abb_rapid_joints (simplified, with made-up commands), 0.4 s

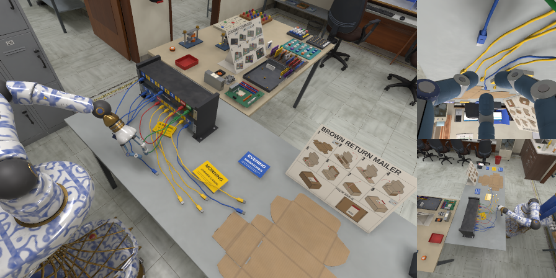R joints -79 77 -74 125 55 37 -9, 452 -20 116, 20 -63 -75, 94 -11 34, 22, tips 0 -19 147, 16 9 147, -16 9 147. Torso joints 590. Base. Camera 166 -582 944, 52 38 -77, 67 -74 8
MoveAbsJ [-79.4,77.0,-74.1,124.6,55.3,36.9,-9.2], v10, fine, tool0;
g_MoveTo 21.7;
Set_thumb [0.0,-19.2,146.8];
Set_index [16.2,9.5,146.7];
Set_middle [-16.2,9.2,146.7];
Set_torso [589.5];
Set_base [0.0,0.0,0.0];

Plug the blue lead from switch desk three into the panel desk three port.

MoveAbsJ [-69.5,82.7,-70.4,117.8,57.1,41.2,-1.6], v200, fine, tool0;
g_MoveTo 22.3;
Set_thumb [0.0,-19.3,146.8];
Set_index [16.1,9.6,146.3];
Set_middle [-16.4,9.2,146.7];
Set_torso [583.6];
